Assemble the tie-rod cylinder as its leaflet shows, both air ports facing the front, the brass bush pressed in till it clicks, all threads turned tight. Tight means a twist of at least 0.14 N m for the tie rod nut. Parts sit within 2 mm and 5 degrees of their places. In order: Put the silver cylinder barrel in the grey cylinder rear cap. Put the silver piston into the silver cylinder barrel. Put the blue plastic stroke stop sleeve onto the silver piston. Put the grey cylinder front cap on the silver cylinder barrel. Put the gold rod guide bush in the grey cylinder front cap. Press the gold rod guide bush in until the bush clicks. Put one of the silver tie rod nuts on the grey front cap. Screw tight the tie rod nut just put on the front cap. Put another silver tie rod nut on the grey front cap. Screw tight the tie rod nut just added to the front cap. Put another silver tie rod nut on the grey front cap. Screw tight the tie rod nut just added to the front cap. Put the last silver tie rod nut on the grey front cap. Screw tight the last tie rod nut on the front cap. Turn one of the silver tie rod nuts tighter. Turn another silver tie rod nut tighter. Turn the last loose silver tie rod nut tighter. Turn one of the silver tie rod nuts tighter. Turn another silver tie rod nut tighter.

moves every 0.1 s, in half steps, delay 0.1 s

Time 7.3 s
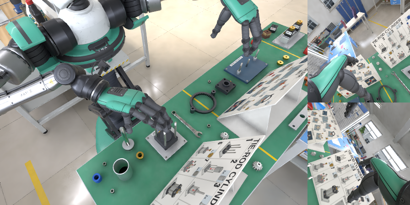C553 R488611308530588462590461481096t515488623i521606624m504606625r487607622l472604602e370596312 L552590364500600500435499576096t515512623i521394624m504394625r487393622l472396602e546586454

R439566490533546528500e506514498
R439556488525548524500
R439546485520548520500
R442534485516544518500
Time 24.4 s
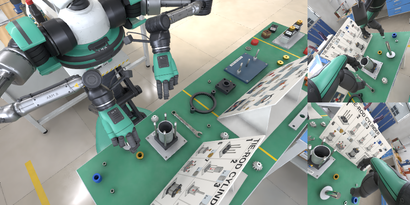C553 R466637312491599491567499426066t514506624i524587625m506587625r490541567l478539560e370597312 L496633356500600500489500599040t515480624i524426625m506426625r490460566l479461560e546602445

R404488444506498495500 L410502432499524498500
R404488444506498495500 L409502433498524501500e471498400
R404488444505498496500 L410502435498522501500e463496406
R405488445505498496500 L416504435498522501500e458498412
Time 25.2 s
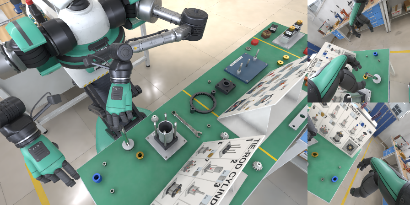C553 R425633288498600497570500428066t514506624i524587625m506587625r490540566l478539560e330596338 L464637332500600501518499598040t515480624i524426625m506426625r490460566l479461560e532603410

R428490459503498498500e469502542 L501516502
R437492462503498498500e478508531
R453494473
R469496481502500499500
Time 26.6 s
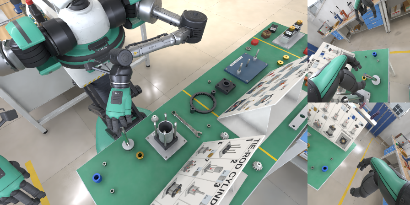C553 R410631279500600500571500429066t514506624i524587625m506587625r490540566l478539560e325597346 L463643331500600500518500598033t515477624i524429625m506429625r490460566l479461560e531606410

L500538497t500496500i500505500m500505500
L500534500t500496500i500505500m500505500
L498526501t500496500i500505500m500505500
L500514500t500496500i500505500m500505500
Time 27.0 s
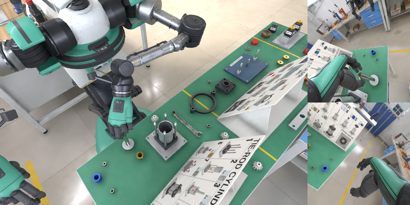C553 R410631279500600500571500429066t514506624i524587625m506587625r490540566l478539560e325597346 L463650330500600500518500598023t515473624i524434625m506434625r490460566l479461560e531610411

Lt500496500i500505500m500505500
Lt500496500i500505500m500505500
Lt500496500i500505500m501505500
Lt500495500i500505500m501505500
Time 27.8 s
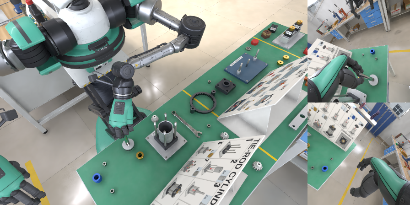C553 R410631279500600500571500429066t514506624i524587625m506587625r490540566l478539560e325597346 L463651330500600500518500598010t515468624i524443625m506443625r490460566l479461560e531610411

Lt502481494i498508497m499508496
Lt502483494r500500497
Li498509497m499509496r500500497l501499498
Ll501499498
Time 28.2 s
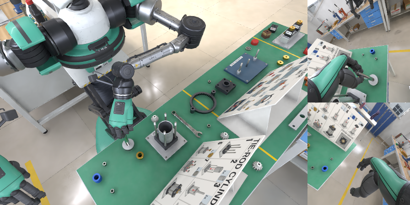C553 R410631279500600500571500429066t514506624i524587625m506587625r490540566l478539560e325597346 L463651330500600500518500598007t515465624i524443625m506443625r490460562l479460556e531610411

Lr500500497l501499498
Lr500500497l500500498
hold
Lr500499497l500500498
L501498502
Li498509496l500499498
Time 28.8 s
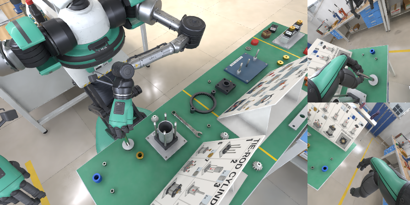C553 R410631279500600500571500429066t514506624i524587625m506587625r490540566l478539560e325597346 L463651330500600500518500598007t516465624i524443626m505444625r490459558l479459553e531610411

hold
Lr500499499
L500498500
L500486500
L500466500m500507497r499499499l500500499
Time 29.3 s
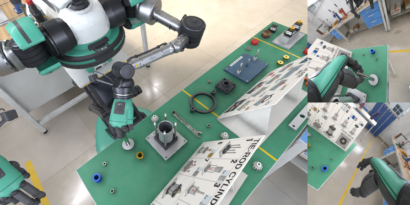C553 R410631279500600500571500429066t514506624i524587625m506587625r490540566l478539560e325597346 L463649330500600500518500598007t516465624i524443625m505444625r490458557l478459552e531610411

L503442498500498500500e500468493
L512422493500496500500e502456493
L528414484500490500500
L546418474500484500500
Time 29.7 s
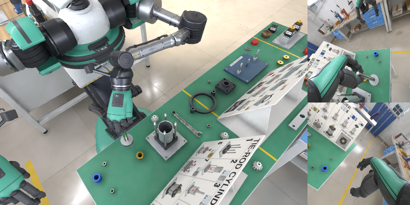C553 R410631279500600500571500429066t514506624i524587625m506587625r490540566l478539560e325597346 L468634328499600500512500599007t516465624i524443625m506444625r489458556l478459551e532602410

L556422469500480500500
L561424468500480500500
L564426473499476498500
L569428482499472498500
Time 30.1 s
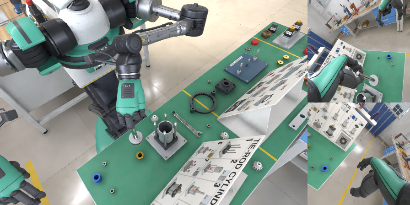C553 R410631279500600500571500429066t514506624i524587625m506587625r490540566l478539560e325597346 L481618321500600500495500600007t516465624i524443625m506444625r489458556l478459551e531595410

L572430500500468500500e507456517
L573434518500464500500
L570442538500464500500
L563454558502464499500
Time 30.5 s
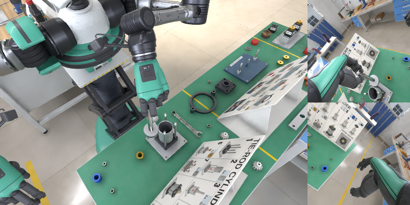C553 R410631279500600500571500429066t514506624i524587625m506587625r490540566l478539560e325596346 L495606325499600500473500596007t516465624i524443625m506444625r489458556l478459551e534587415

L547476560502470499500
R498498501 L530508545502480499500
L516528525502488499500
L504530509
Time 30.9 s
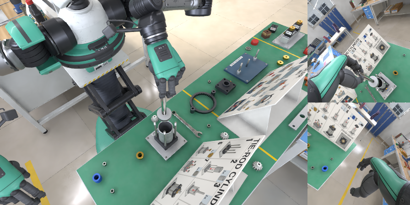C553 R410631279500600500571500429066t514506624i524587625m506587625r490540566l478539560e325596346 L503606335500600500457500590006t516465624i524443625m506444625r489458556l478459551e538588422

L498520501
hold
Lt500484495i497510496m500508496r500499500
hold
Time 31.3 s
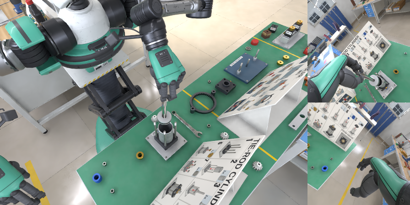C553 R410631279500600500571500429066t514506624i524587625m506587625r490540566l478539560e325596346 L502609335500600500457500590006t515465624i524443625m506444625r490457556l478459551e539589422

hold
hold
hold
hold
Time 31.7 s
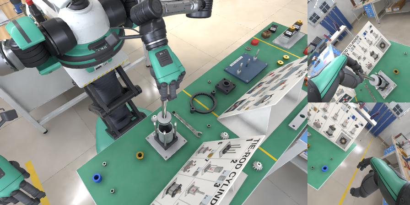C553 R410631279500600500571500429066t514506624i524587625m506587625r490540566l478539560e325596346 L502609335500600500457500590007t515465624i524443625m506444625r490457556l478459551e539589422

L502516499
L502536496
L504548495
L504546495e506518508
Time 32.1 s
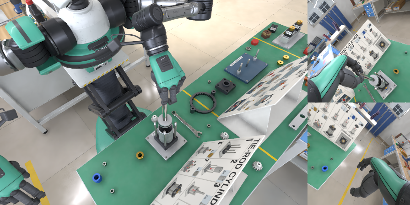C553 R410631279500600500571500429066t514506624i524587625m506587625r490540566l478539560e325596346 L503616334500600501457500590007t515465624i524443625m506444625r490457556l478459551e539592423

L500536497498500501500e505512506
L500524500e502512503
L500518500e501510502
L500514500e500506500
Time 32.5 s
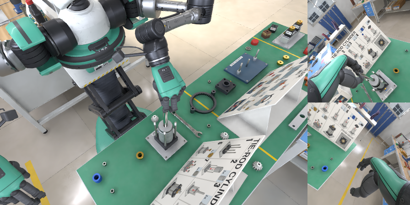C553 R410631279500600500571500429066t514506624i524587625m506587625r490540566l478539560e325597346 L503622333500600500457500590007t515465624i524444625m506444625r490457556l478459551e540595424

L498512501e501504502
L500510500
hold
hold
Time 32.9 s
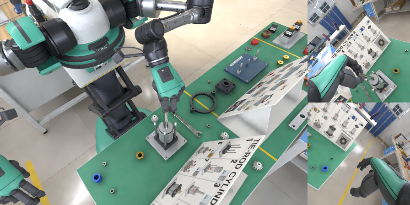C553 R410631280500600500571500429066t514506624i524587625m506587625r490540566l478539560e325597346 L503623333500600499457501590007t514466624i523445625m506444625r490457556l478459551e540595424

Lt502483494i498508498
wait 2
L500502500
L501496502
L502496506
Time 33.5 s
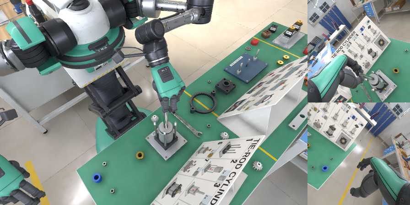C553 R410631279500600500571500429066t514506624i524587625m506587625r490540566l478539560e325597346 L503622334500600500457500590007t515466624i523444626m506444625r490457556l478459551e540595424

L502498513
L501504512
L499508506
L500510500
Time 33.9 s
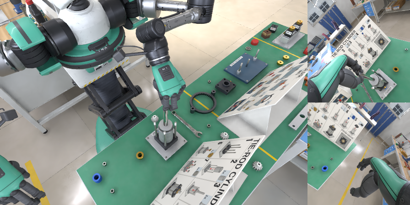C553 R410631279500600500571500429066t514506624i524587625m506587625r490540566l478539560e325597346 L503623335500600500457500590007t515466624i523444626m506444625r490457556l478459551e541595426

L500510500
hold
hold
Lt502483494i498510496
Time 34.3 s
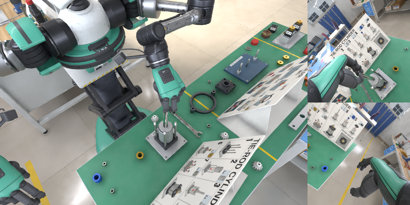C553 R410631279500600500571500429066t514506624i524587625m506587625r490540566l478539560e325597346 L503625335500600500457500590007t515466624i523444626m506444625r490457556l478459551e541596426

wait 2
L500516500
L500534500
L500548500
L501552502
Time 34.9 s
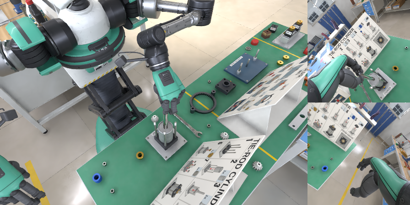C553 R410631279500600500571500429066t514506624i524587625m506587625r490540566l478539560e325597346 L503632335500600500457500590007t515466624i523444626m506444625r490457556l478459551e541599426

L500548500
L498540501e501512504
L498530501
L500518500
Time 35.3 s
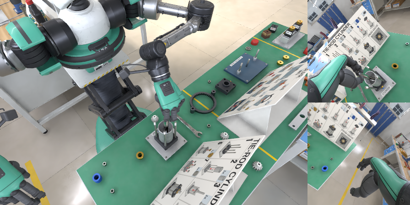C553 R410631279500600500571500429066t514506624i524587625m506587625r490540566l478539560e325597346 L503640335500600500457500590007t515466624i523444626m506444625r490457556l478459551e541603428

L501510502
hold
hold
R513516508500488500500t501503500i500496500m500497500 L501510502t502487496i499507497m500505498
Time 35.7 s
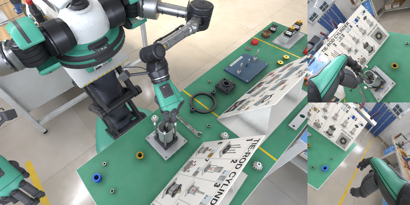C553 R409631279500600500571500429066t514506624i524587625m506587625r490540566l478539560e325597346 L503641335500600499457501590007t515466624i523444625m506444625r490457556l478459551e541603428

R526536518500474500500t501505500i500494500m500495500 Lt501496499i500502499m500502499
R539556526502460499500t500505500m500495500 Lt500501500i500499500m500499500
R548570532502450499500t500501500i500499500m500499500 Lt500501500i499499500m500498500
R553576538499446498500t500505500i500498500m500498499r500500499l501500499 L503504500t500502500i499498500m500498500
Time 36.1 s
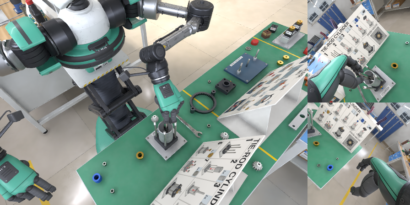C553 R417643285499600500587501451057t515511624i524582625m506583625r490540566l478539560e327597343 L503642335500600500457500590010t515468624i524442626m506443625r490457556l478459551e541603428

R552578541499444498500t500502500m500498500r500500499l501500500 L501496502t500502500i499498500m500497500
R552578541500444497500t500504500 L498476501t500505500i500493500m500494500r500501501l500501501
R550576538502446499500t500510499i500494499m500494499r500501498l500500498 L502456503500502500500t500510499i500487499m500488500r500500503
R540568530502456499500t500501500i500500501m500499500r500500501l500500501 L519452516500510500500t500514500i500480499m500484501r500502506l500501504
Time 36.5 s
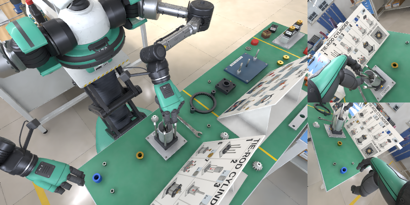C553 R429660293499600500600501491050t515515624i524579625m506580625r490540565l479539559e333598335 L504637335500600500457500590022t515472624i523435626m506436625r490458557l478459551e541602428

R528560522499468498500t500498500i500501500r500500501l500500501 L539462533500518500500t500514500m500484501r500501504l501501503
R515546514499484498500 L559490551500528500500t500509500i500492500r500502506l501501506
R505528506 L570518562500536500500t500504500r500501505e520508609
R501514502 L577532568500538500500r500501503e512510618
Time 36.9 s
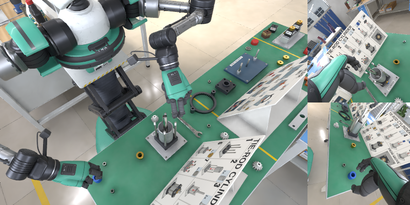C553 R433670296500600500600500506051t515514624i524580625m506580625r490540566l479539560e337600330 L515635345500600500476500597050t515485624i523420625m506421626r490460564l478461557e546602445

R500504500500500500500 L578534567500538500500r500500502l500500502e503510612
L578536567500538500500e494506601
L578538567500538500500l501500501
L578534567500538500500
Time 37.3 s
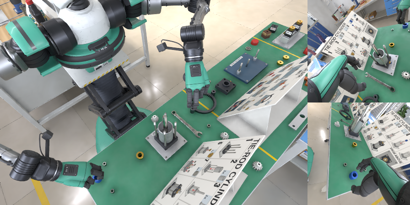C553 R433671296500600500600500506052t515514624i524580625m506580625r490540566l479539560e337600330 L532643359500600499504501600050t515486624i523421625m506421626r490460566l478461559e545603467

L578534567502538499500
L580534565502540499500
L579536564500540500500
L577536565500540500500
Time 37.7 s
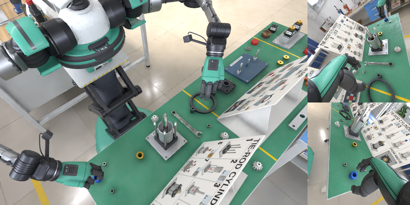C553 R433671296500600500600500506052t515514624i524580625m506580625r490540566l479539560e337600330 L549650374500600499532501595050t515486624i523421625m506421626r490460566l479461559e542604477

L578536567500538500500
L578536567502538499500
L577534565502540499500
L576534563502540499500e506506478
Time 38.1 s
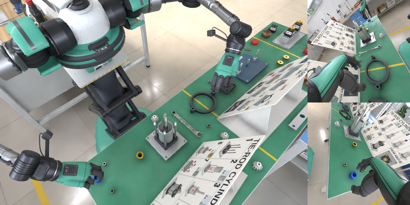C553 R433671296500600500600500506052t515514624i524580625m506580625r490540566l479539560e337600330 L566658388500600499558501582050t515486624i523421625m506421626r490460566l479461559e542606478

L573536563500538500500
L561534552500530500500
L543536538502522499500
L524534519503514498500
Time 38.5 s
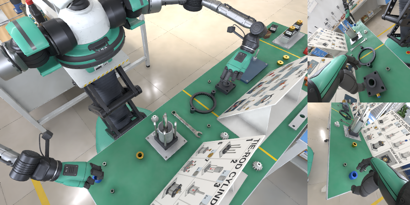C553 R433671296500600500600500506052t515514624i524580625m506580625r490540566l479539560e337600330 L578664399499600499573502568050t515486624i523421625m506421626r490460566l479461559e543608472

L508528507
L500516500
hold
hold
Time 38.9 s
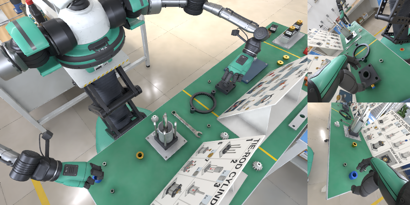C553 R433671296500600500600500506052t515514624i524580625m506580625r490540566l479539560e337600330 L580669400500600500576500565050t515486624i523421625m506421626r490460566l479461559e544610470

hold
hold
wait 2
R510510503t500505500i500495500m500495500
R519522506
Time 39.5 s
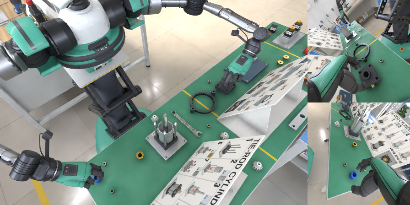C553 R433671296500600500600500506050t515514624i524580625m506579625r490540566l479539560e338600330 L580669400500600500576500565050t515486624i523421625m506421626r490460566l479461559e544610470

R518528504t500505500m500495500
R511528502t500504500i500496500m500495500
R503526500t500504500i500496500m500495500
R500520503i500496500m500495500
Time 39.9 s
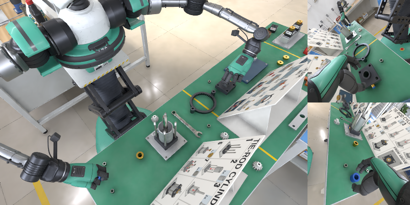C553 R436678297500600500600500506037t515520624i524573625m506571625r490540566l479539560e341601327 L580669400500600500576500565050t515486624i523421625m506421626r490460566l479461559e544610470

R500510500t500504500i500496500m500495500
Rt500504500i500496500m500495500
R500500500t500504500i500496500m500495500
Rt500504500i500496500m500495500
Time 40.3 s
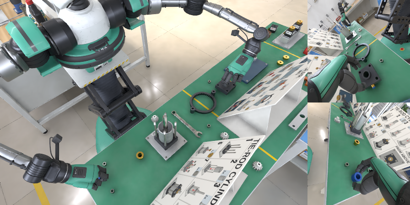C553 R436679297500600500600500506028t515524624i524569625m506566625r490540566l479539560e341602327 L580669400500600500576500565050t515486624i523421625m506421626r490460566l479461559e544610470

Rt500504500i500496500m500495500
Rt500499500i500496500m500499500
Ri500496500
Ri500498500m500501499
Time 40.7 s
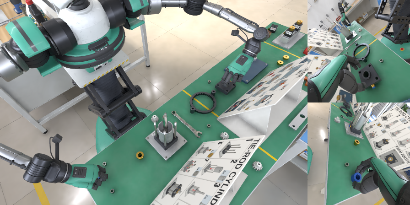C553 R436679297500600500600500506026t515523625i524564625m506564626r490540566l479539560e341602327 L580669400500600500576500565050t515486624i523421625m506421626r490460566l479461559e544610470

Rt500508499m500496499r500500499l500500499
Rt501514497i499498499m500494498r500500497l500500497
Rt501510498i499499499m500496499l501500497
Rt501509498i499497499m500495498r500500497
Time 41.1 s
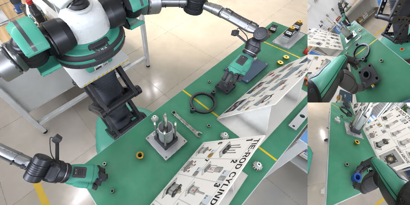C553 R436679297500600500600500506023t515526624i524565625m506564625r490540564l479539557e341602327 L580669400500600500576500565050t515486624i523421625m506421626r490460566l479461559e544610470

Rt501509498m500494498r500500497l501501497
Rt500510498i500495499
R500496500r500500497
R500476500t500511498r500500497l500500498
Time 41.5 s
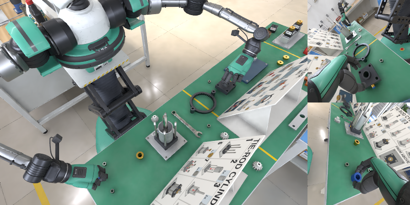C553 R436679297500600500600500506023t515526624i524565625m507564625r490540561l479540555e341602327 L580669400500600500576500565050t515486624i523421625m506421626r490460566l479461559e544610470

R502450503m499493498l500500498
R517432510500506500500r500501497l500500498
R536424518500514500500t501512497l500501498
R558430532498524501500m500493497
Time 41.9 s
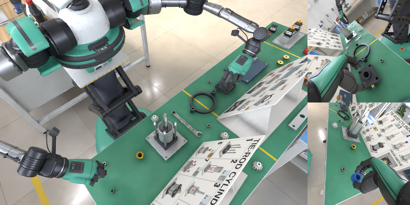C553 R441664300500600500600500498022t515527625i524565625m506563626r490541558l479541552e340600328 L580669400500600500576500565050t515486624i523421625m506421626r490460566l479461559e544610470

R575442542500530503500t501513497i499494499r500501499
R583448546500532500500t501514496i499494498m500492496l500501499e546492464
R584448547500534500500m500492497
R583446546500534500500r499501499
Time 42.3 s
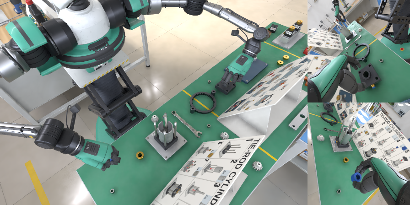C553 R459652310500600500597500475022t515527624i524564625m506563625r490542557l478542551e349598321 L580669400500600500576500565050t515486624i523421625m506421626r490460566l479461559e544610470

R584448547500534500500
R586446546498534501500
R583448546498534501500
R583448546499534498500
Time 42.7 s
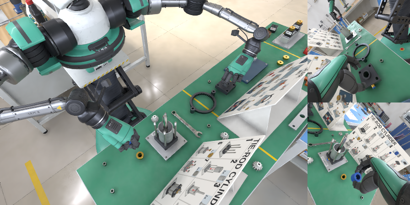C553 R477641320500600500587500452022t515527624i524564625m506563625r490542556l478542551e369595312 L580669400500600500576500565050t515486624i523421625m506421626r490460566l479461559e544610470

R584446547499534498500e619466483
R584446547500534500500e628460495
R581448547498532501500e624464506
R575452542498530501500e611466516
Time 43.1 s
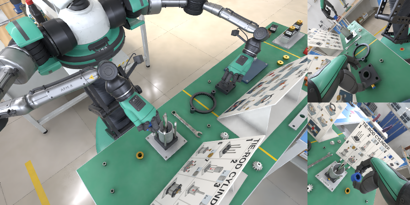C553 R495630330500600500573500432022t515527624i524564625m506563625r490542556l478542551e395588310 L580669400500600500576500565050t515486624i523421625m506421626r490460566l479461559e544609470

R563462536499526498500e593472521
R542484524499516498500e560482518
R518506511500508500500e529498509
R504510502
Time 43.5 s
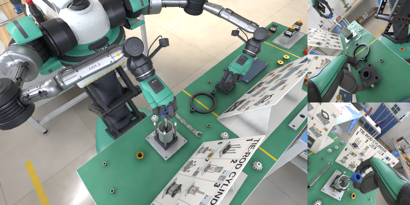C553 R503627334500600500565501424022t515527624i524564625m506563625r490542556l478542551e409584314 L580669400500600500576500565050t515486624i523421625m506421626r490460566l479461559e544609470

hold
hold
hold
hold
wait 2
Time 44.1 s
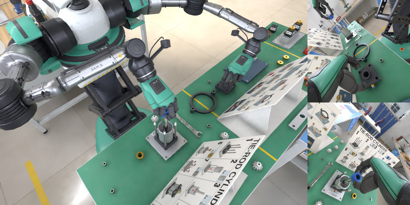C553 R503628334500600500565500424022t515527624i524564625m506563625r490542556l478542551e410584314 L580669400500600500576500565050t515486624i523421625m506421626r490460566l479461559e544609470

R501512502
R502522503
R501522502
R500514500
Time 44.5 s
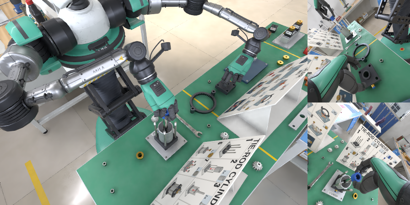C553 R503632335500600500565500424022t515527624i524564625m506563625r490542556l478542551e410586314 L580669400500600500576500565050t515486624i523421625m506421626r490460566l479461559e544609470

R498512501
R498512501
R500510500
hold
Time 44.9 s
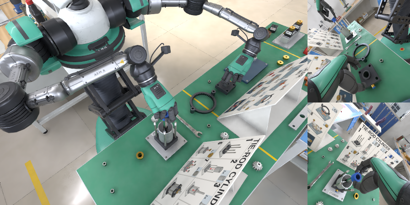C553 R503634335500600500565500424022t515527624i524564625m506563625r490542556l478542551e410587314 L580669400500600500576500565050t515486624i523421625m506421626r490460566l479461559e544609470

hold
hold
R500516500m499491496r500501499
R500536500
R498550501
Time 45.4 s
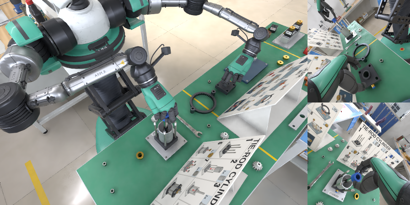C553 R503636335500600500565500424022t515527624i524564625m506563625r490543556l478542551e410589313 L580669400500600500576500565050t515486624i523421625m506421626r490460566l479461559e544609470

R499554498
R499552498e502516499
R498544501
R500530503
